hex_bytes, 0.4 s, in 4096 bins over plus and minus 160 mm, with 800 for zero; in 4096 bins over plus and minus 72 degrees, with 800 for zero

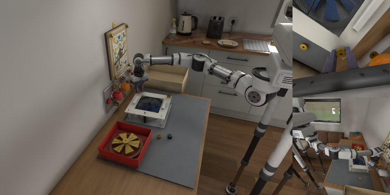R -48 699 1092, 0 100 0, -85 0 -52, 24. Base. Camera 798, 0 57 82, 100 0 0

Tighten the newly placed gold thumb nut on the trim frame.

8008008007FF7FF9D6FF9800800800
